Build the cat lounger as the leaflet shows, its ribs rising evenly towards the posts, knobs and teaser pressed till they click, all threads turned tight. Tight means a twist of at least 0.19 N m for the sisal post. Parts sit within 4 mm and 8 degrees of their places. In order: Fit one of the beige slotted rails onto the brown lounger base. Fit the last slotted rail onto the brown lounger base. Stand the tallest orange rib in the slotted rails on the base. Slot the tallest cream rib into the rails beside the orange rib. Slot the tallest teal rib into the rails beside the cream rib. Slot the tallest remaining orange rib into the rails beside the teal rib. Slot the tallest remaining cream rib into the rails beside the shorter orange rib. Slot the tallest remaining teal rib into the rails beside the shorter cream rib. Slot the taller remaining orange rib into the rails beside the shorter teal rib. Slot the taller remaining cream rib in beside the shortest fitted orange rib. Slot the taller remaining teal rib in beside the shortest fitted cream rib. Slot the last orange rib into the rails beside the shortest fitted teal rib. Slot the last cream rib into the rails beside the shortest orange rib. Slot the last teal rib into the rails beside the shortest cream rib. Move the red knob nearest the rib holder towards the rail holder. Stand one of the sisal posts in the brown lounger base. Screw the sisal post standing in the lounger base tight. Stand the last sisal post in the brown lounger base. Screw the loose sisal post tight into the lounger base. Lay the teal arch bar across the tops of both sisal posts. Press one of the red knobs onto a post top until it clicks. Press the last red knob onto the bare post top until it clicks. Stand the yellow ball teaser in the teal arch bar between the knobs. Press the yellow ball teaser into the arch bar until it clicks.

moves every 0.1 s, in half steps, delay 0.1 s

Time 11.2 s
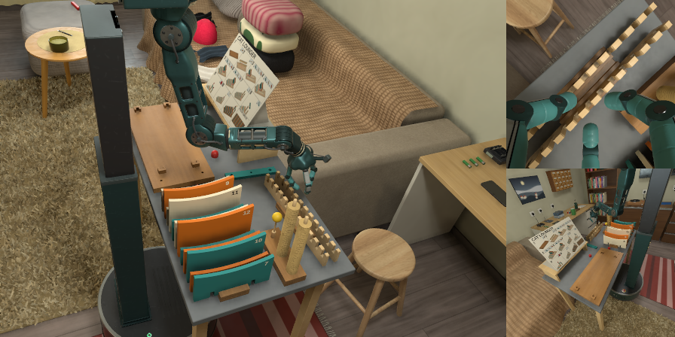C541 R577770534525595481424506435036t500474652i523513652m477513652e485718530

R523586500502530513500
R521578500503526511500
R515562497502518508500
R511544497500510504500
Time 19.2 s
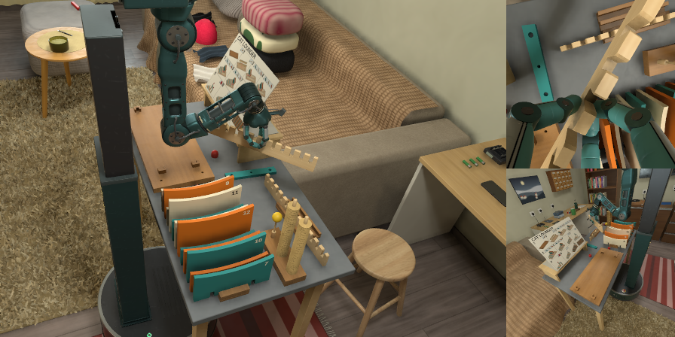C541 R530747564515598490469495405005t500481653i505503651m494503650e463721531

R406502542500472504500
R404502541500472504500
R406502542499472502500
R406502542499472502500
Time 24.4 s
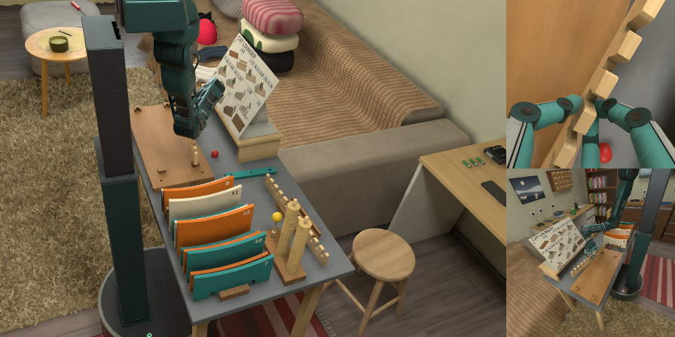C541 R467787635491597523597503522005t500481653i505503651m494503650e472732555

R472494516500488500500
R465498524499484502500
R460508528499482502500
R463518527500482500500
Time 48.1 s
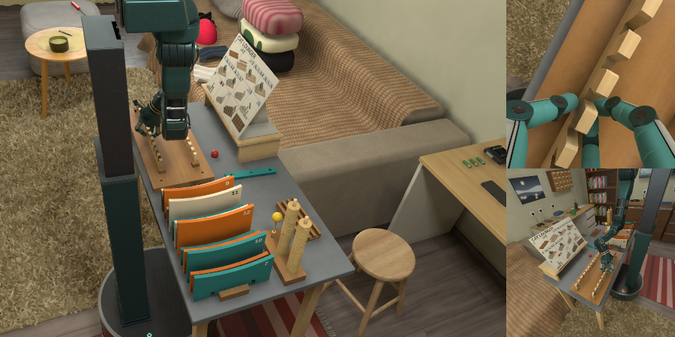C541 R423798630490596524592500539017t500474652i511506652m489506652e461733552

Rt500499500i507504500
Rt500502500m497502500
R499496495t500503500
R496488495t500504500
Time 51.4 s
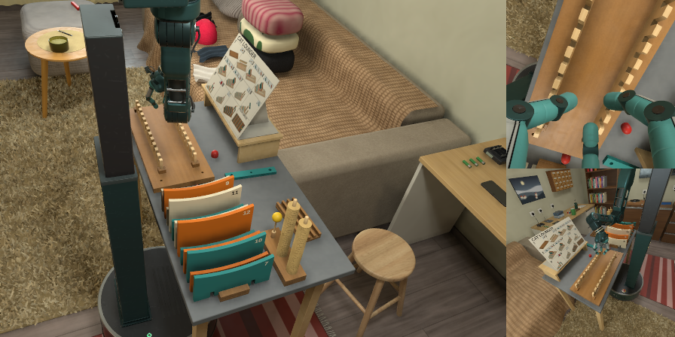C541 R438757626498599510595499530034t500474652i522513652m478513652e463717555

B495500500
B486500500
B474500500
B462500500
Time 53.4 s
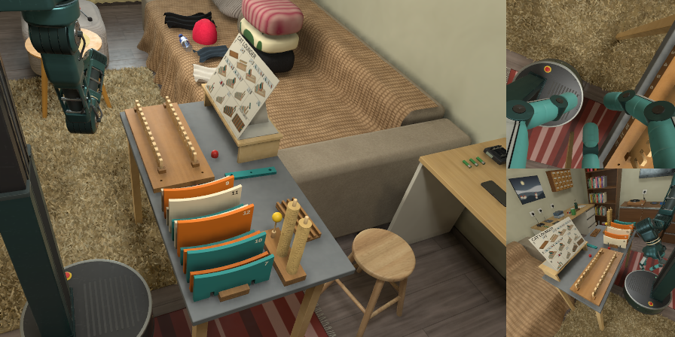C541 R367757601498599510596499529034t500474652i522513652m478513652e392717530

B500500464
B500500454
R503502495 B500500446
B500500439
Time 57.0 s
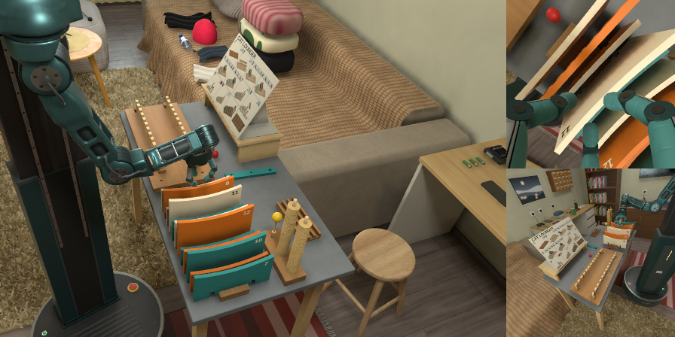C541 R483757523509599505558499419034t500474652i522513652m478513652e431714479

hold
hold
R511504485499504502500 B500500500
R527510478498510503500
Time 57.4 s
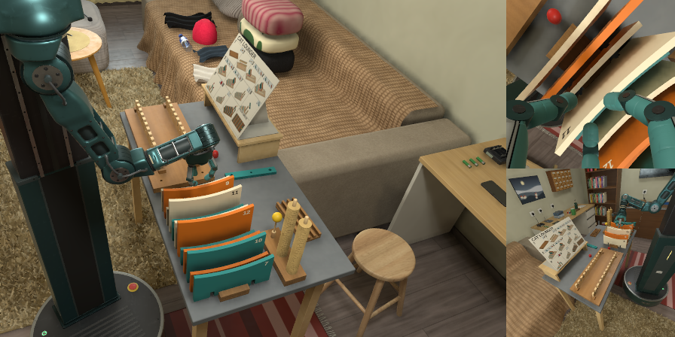C541 R483757523509599505558499419034t500474652i522513652m478513652e431714479

R547514463497516505500
R559518447497522505500
R561518427497524505500
R554516411496520507500
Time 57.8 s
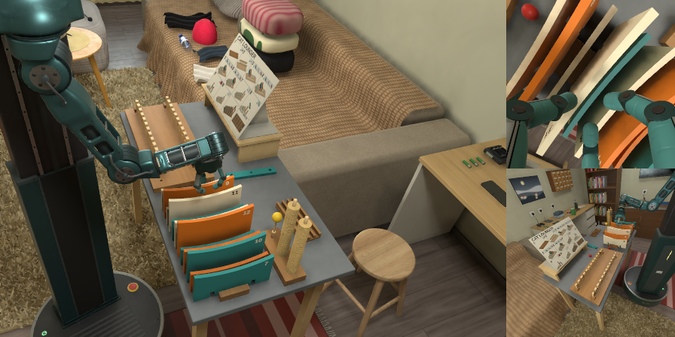C541 R492759515506600502548499412034t500474652i522513652m478513652e436713478

R543514403496514507500
R533514404497510505500
R521514424498504503500
R516514449498502503500
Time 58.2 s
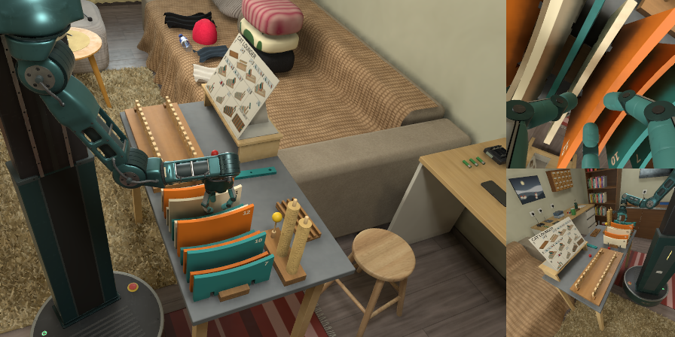C541 R500762496501600500539500408034t500474652i522513652m478513652e443710472

R510512476
hold
R504504498
hold
hold
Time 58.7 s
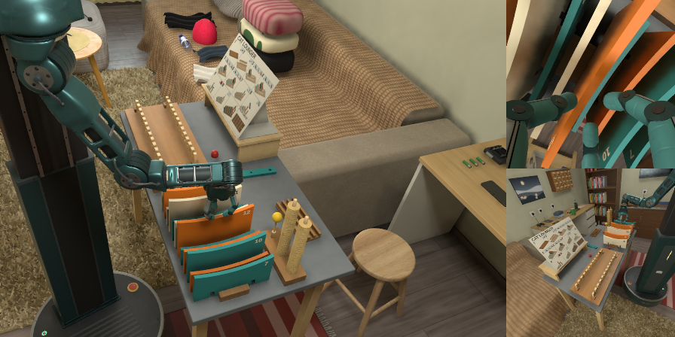C541 R501763491500600500538500408034t500474652i522513652m478513652e445709469

hold
R505506499
R510508499
hold
hold
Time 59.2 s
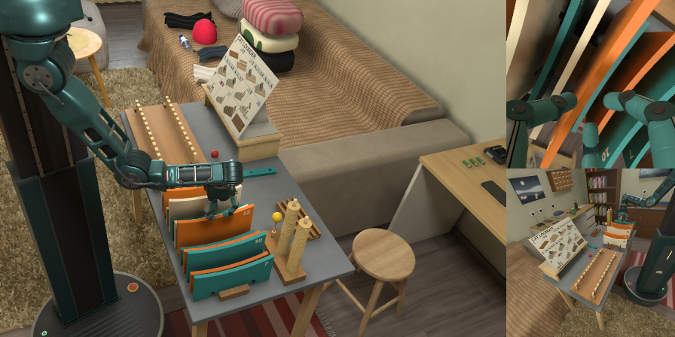C541 R501763491500600500538500408034t500474652i522513652m478513652e445709469

hold
R504516498
R504528498502500501500
R504536498
R506536497
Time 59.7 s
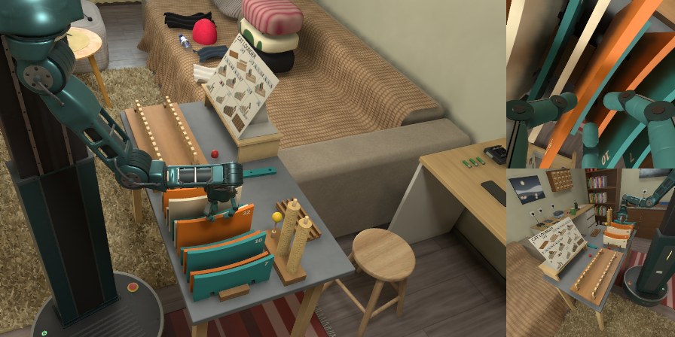C541 R501765491500600500538500408034t500474652i522513652m478513652e445709469

R506534497
R504530498
R503520499
hold
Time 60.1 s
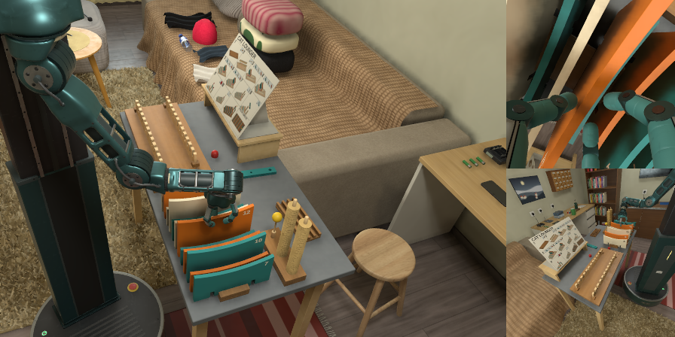C541 R502771491500600500538500408034t500474652i522513652m478513652e446708469

hold
Rt500502500i498499500m502499500
Rt500504500i496498500m504498500
Rt500504500
Rt500504500i496498500m504498500
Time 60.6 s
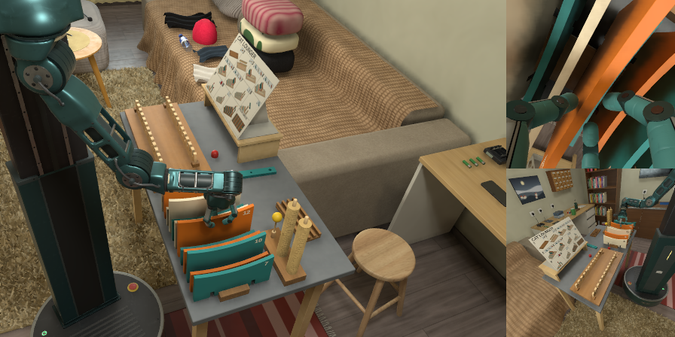C541 R502772491500600500538500408031t500476652i520512652m479512652e446708469

Rt500504500i496498500m504498500
Rt500504500i496498500m504498500
Rt500504500i496498500m504498500
Rt500505500i496497500m504498500
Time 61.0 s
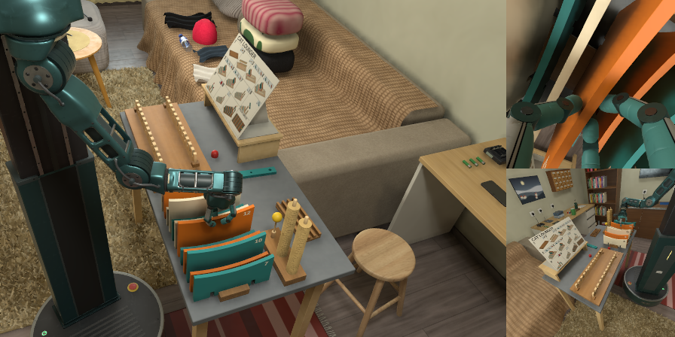C541 R502772491500600500538500408020t500481652i516509652m484509652e446708469

Rt500499500i495497500m502499500
Ri495497500m500500499
Ri494497499
Ri494496499m499501500
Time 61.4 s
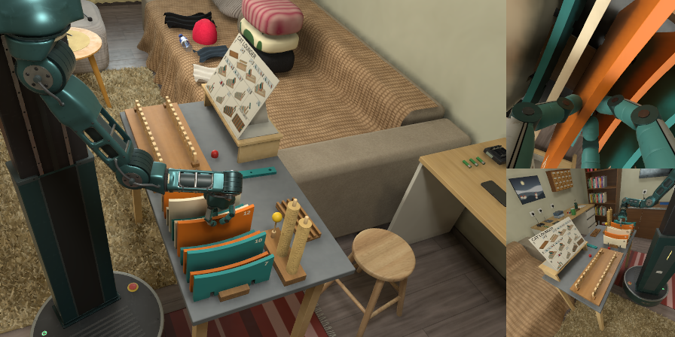C541 R502772491500600500538500408016t500480653i512507653m486508652e446708469

Ri494496499
Ri494496499
Rt500507498i493496496m505497498
Rt500515493i485491488m515491491
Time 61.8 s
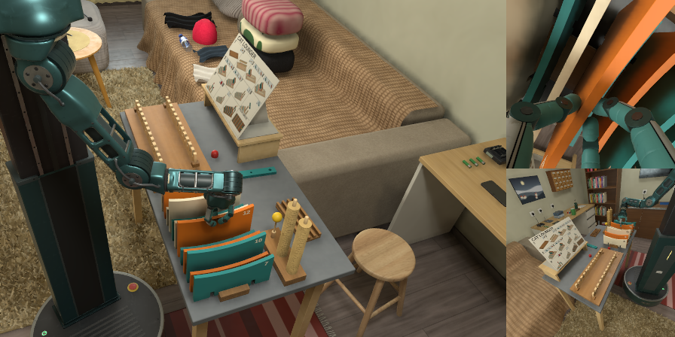C541 R502772491500600500538500408015t500479653i508505654m485509652e446708469

Rt500522488i477486480m523487484
Rt500523487i476486480m519489486
Ri478487482m514492490
Rt500522488i478486482m513492491
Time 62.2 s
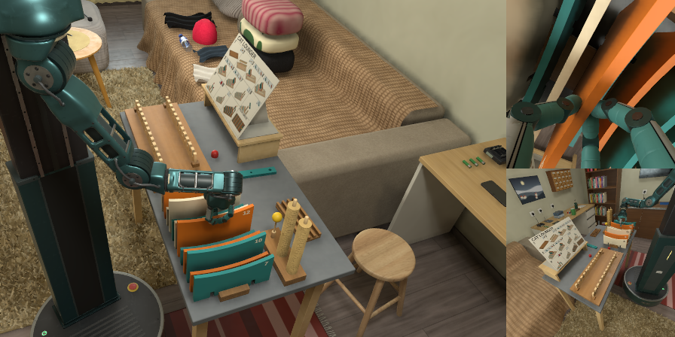C541 R502772491500600500538500408005t500481652i505503651m494504647e446708469

Ri478486482m513492491
Ri479486482m513492491
Ri479486483m513491492
Ri479485483m512491492
Rt500523488i479485483m512491492
Ri479485483m512491491
R505502499i480484482m512491491
Ri480484482m512491491
Ri480484482m512491491
Rt500522488i477487481m516491488
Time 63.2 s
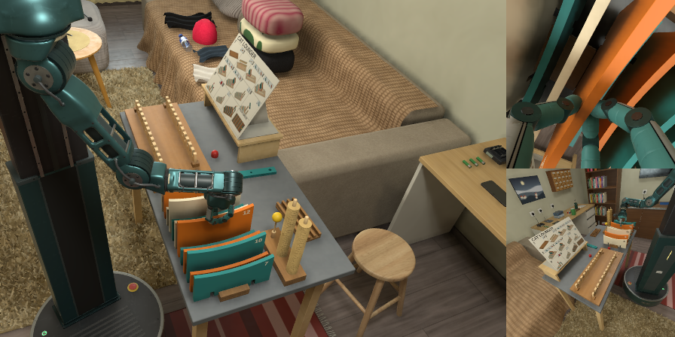C541 R502772491500600500538500408005t500481652i505503651m494504648e446708469

hold
R504494498
R504480498
R504466498
R504454498
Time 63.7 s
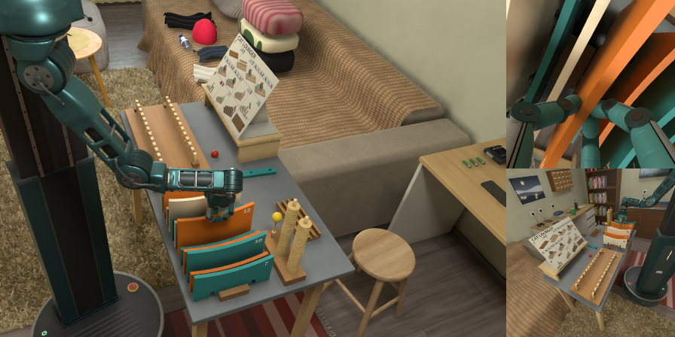C541 R502769491500600500538500408005t500481652i505503651m494504648e446708469

R507454500
R517466503501500498500
R533470510501498498500
R555462521502496497500
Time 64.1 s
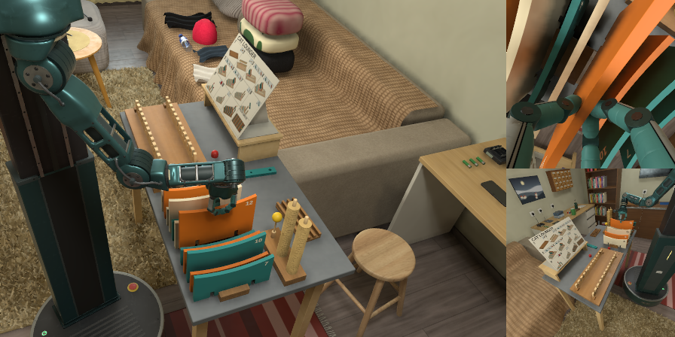C541 R503760491501600501538500408005t500481652i505503651m494504648e446708469

R574452532501496494500
R584446538502496492500
R587440542502496492500
R585436545502496492500
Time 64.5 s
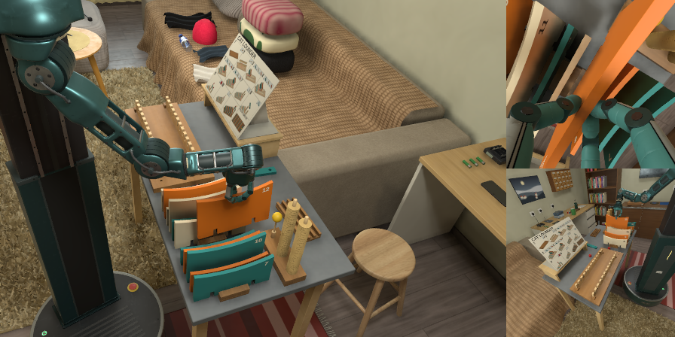C541 R518750498505600502541500409005t500481652i505503651m494504648e458700472

R581434548502496492500
R576432552502494492500
R568430558502494492500
R556428567501494494500
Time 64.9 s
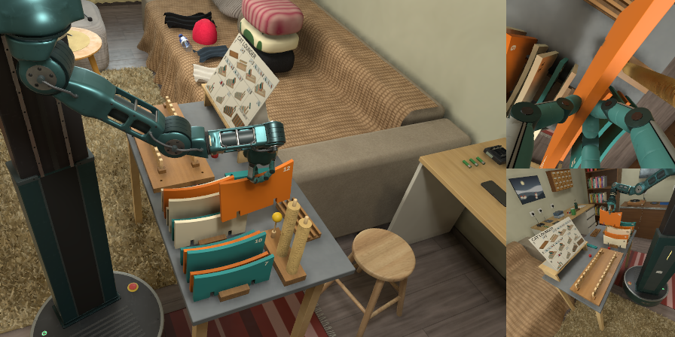C541 R533736509510599503544499410005t500481652i505503651m494504648e472684477

R533428575500496496500
R505430582499496497500
R475444585500496500500
R454460587501498503500
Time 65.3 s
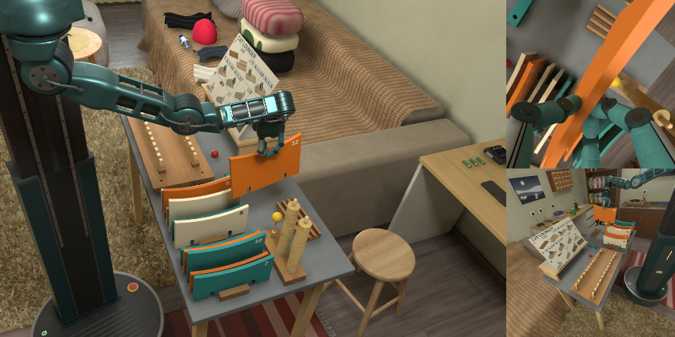C541 R537721525512599503547497412005t500481652i505503651m494504648e478671486

R437484584501500505500
R429504581500500507500
R428520579500500507500
R428528576503502506500
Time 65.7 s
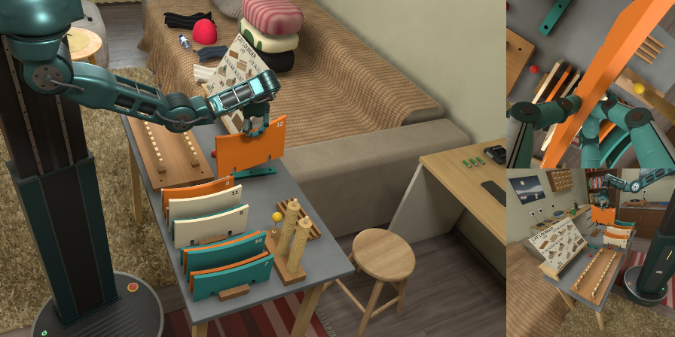C541 R523719542508600503547499412005t500481652i505503651m494504648e472677495

R425534572503502506500
R423538568501502505500
R419538566501504505500
R419538564500504504500
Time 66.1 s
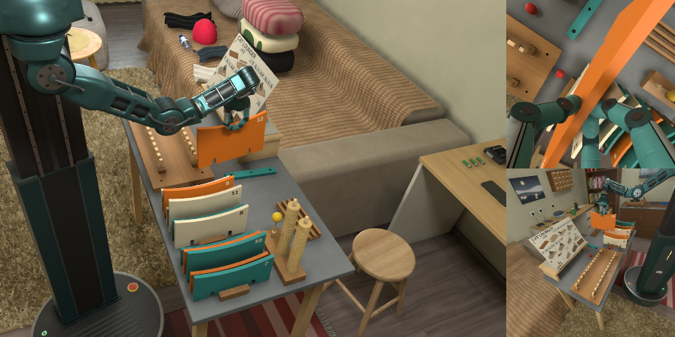C541 R507726558504600504546501411005t500481652i505503651m494504648e462686502

R416536560500504504500
R414536559
R413536558501504503500
R412534555500504504500
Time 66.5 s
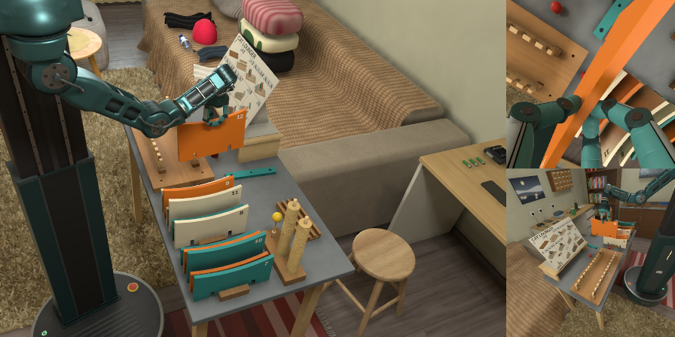C541 R489733571502600503543502410005t500481652i505503651m494504648e451693507

R411534552
R409538553501502503500
R413542549499504502500
R420544546498504503500
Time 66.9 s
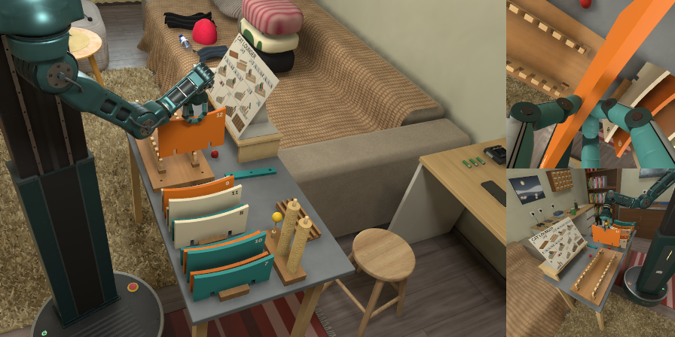C541 R470741583500600503541502409005t500481652i505503651m494504648e440698511

R436542534
R460538521
R483528506
hold
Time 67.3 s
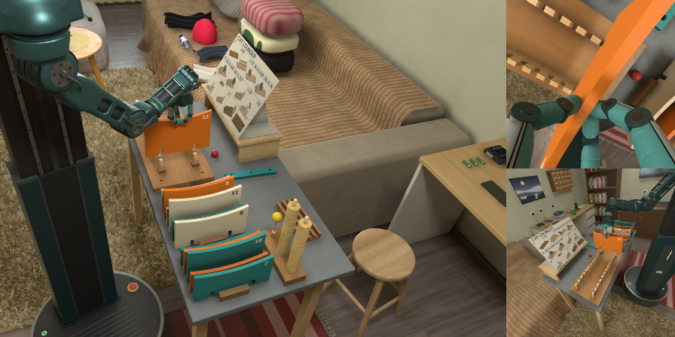C541 R458749589499600501540501408005t500481652i505503651m494504648e433700514

R500502496
R502498497
hold
hold
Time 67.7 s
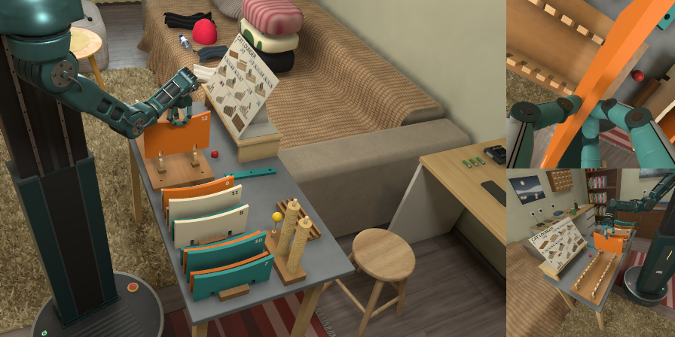C541 R458750589499600502540502408005t500481652i505503651m494504648e432701513

hold
R500496496
hold
hold
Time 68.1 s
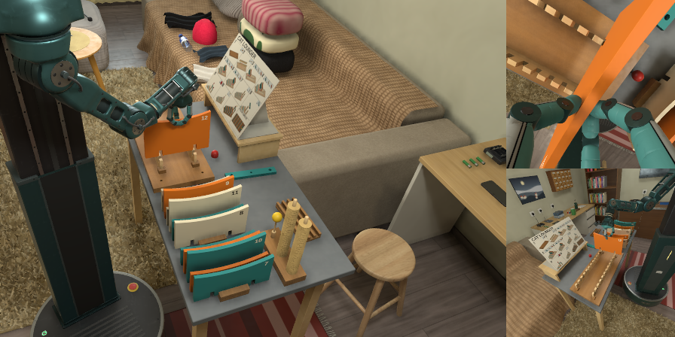C541 R458750589499600502540502408005t500481652i505503651m494504648e432701513

hold
R500506493500502500500
R501514491
R500520493502502501500
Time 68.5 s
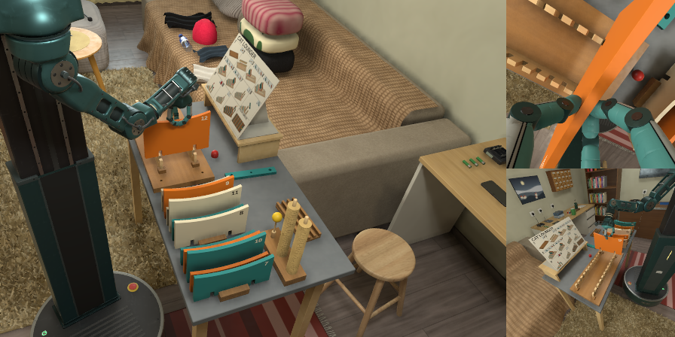C541 R458751589499600502539502408005t500481652i505503651m494504648e432701513

R500522496
R502528497
R502534497
R502532497
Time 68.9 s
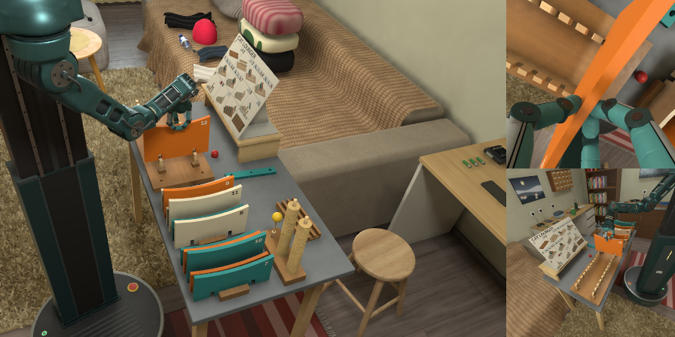C541 R458756589499600502539502408005t500481652i505503651m494504648e432702512

R500526496
R500528496
R500534496
R500530496
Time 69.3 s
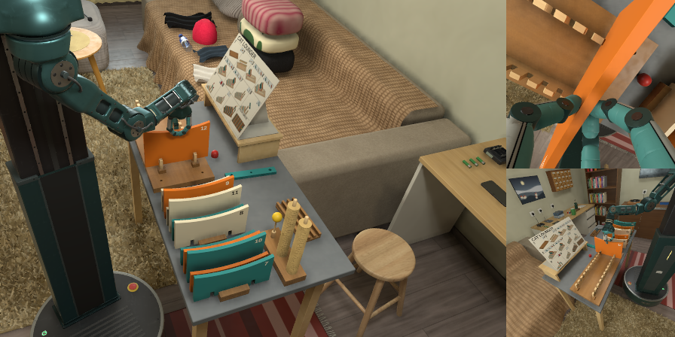C541 R458763588499600502539502408005t500481652i505503651m494504648e432702512

R502520497
R501510498
hold
hold
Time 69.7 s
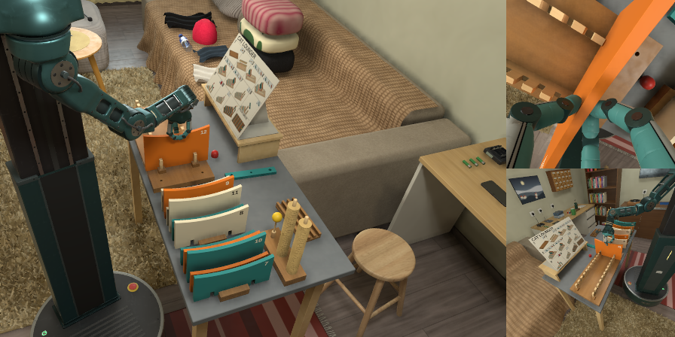C541 R458767589499600502539503408005t500481652i505503651m494503648e432701512

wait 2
R502502497t500517492i482490487m512493492
Rt500506497i494496496m504498497
Rt500499500i501500500m499500500
Rt500499500i501501500
Rt500499500i501501500m499501500
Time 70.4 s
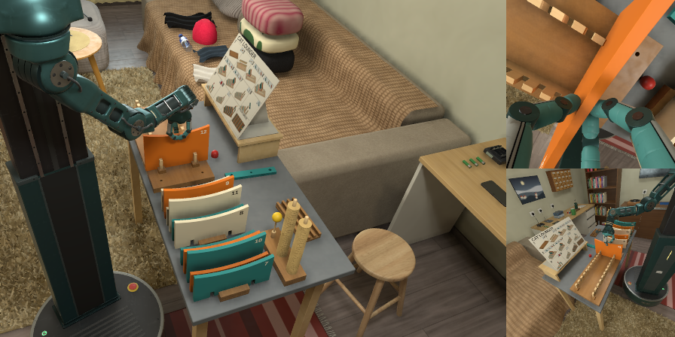C541 R458767589499600502539503408008t500478653i506504652m493504648e432701513

Rt500499500i502501500m498501500
Rt500498499i502501499m498501500
Rt500498499i502501499m498501500
hold
Rt500501500i501500500
Rt500503500
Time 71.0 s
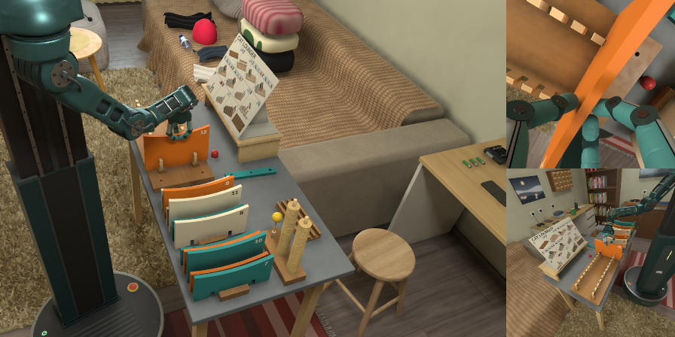C541 R458767589499600502539503408014t500475652i509505651m490506648e432701513

R500496500t500504500
R499488502
R499470502
R499458497t500499500i502501500m498501500
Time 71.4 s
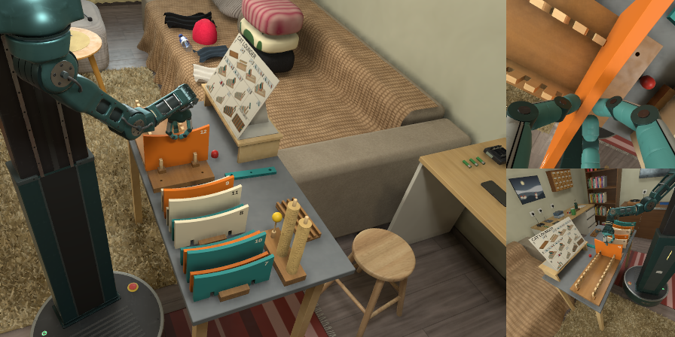C541 R457765589499600502539503408013t500479652i510506651m490506648e432701513

R503460490t500496500i512507501m492505502
R507470481m491505503
R517476459497500501500m492505503
R529474436i504502501m495503503
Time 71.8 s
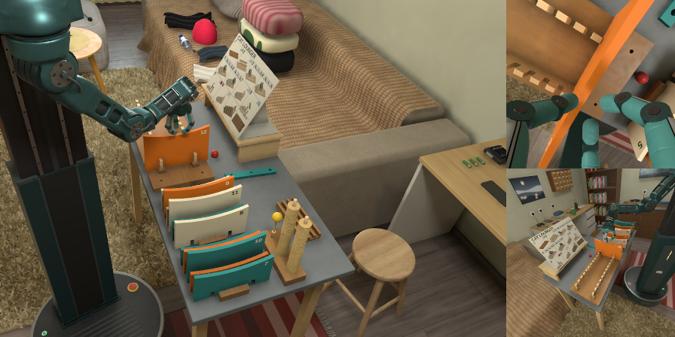C541 R458757587499600502539503408028t500475652i519511652m483510650e432702511

R539472414m497502502
R544474401m498501501
R548482394
R551490393
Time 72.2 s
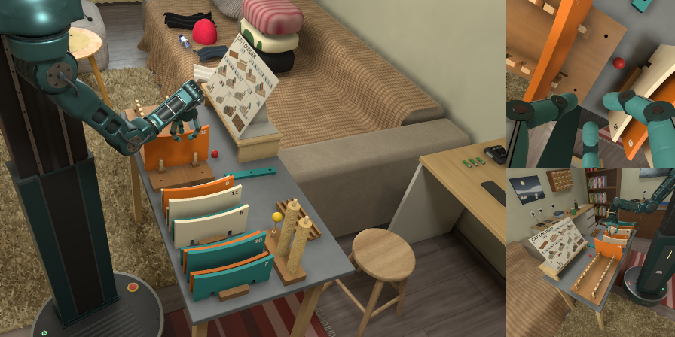C541 R466751570499600502539502408033t500475652i522513652m479512652e432707502

R551502393
R551512393497500501500
R549518392496500500500
R547520393
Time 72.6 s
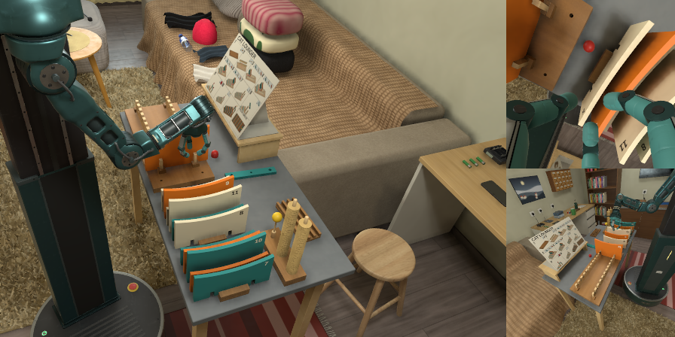C541 R476751548499600502538502408033t500475652i522513652m478512653e434711491

R546528395497502498500
R548538398
R547548407
R543552419
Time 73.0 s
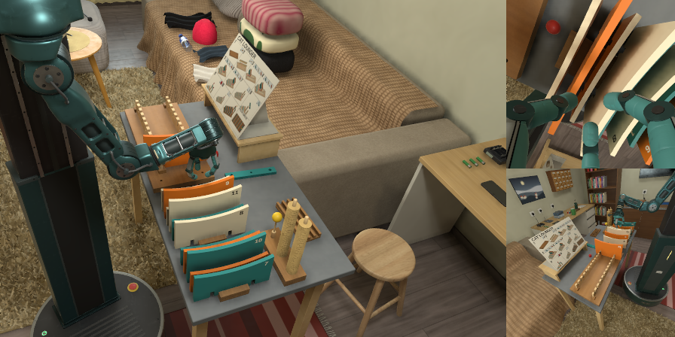C541 R485757527500600501538501407033t500475652i522513652m478512653e434713482

R533546440
R525536461
R513522482
R506510494
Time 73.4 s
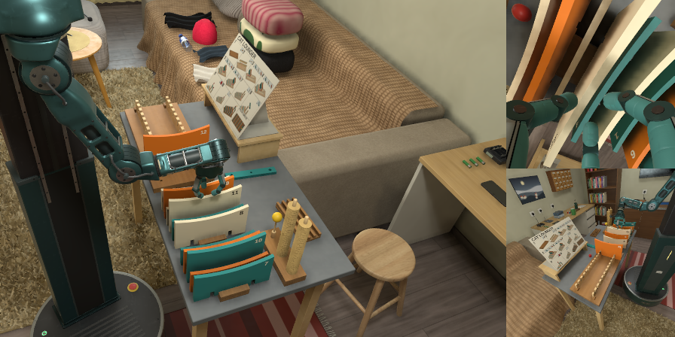C541 R491765516500600500538500407033t500475652i522513652m478512653e437712478

hold
hold
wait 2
R503506499
hold
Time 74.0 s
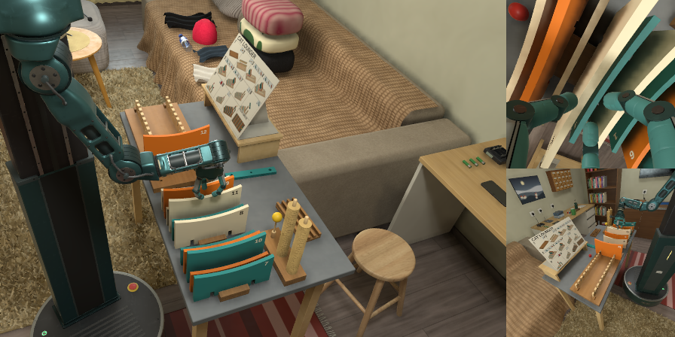C541 R491766516500600500538500407033t500475652i522513652m478512653e437712478

hold
R504504498
hold
R505506499
R505514499
R505524499
